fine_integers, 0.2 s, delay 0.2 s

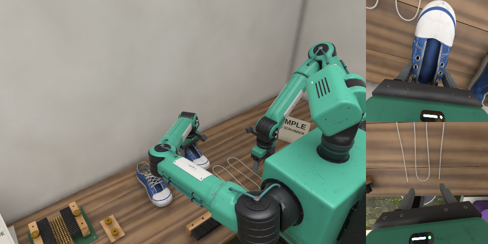R 382 -149 139, 0 1 -100, 15 -99 -1, 67. L 701 6 70, 0 -1 -100, -8 100 -1, 70. Base. Camera -200 650 1073, 67 -46 -59, -58 -81 -3
38151,-14928,13949,-31240,-2383,39,6689,70095,601,6985,1324,-31383,83,7023,0,0,0

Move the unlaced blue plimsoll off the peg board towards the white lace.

38178,-14927,13940,-31236,-2384,36,6689,70129,677,2727,1315,-31397,82,6074,-7,23,4
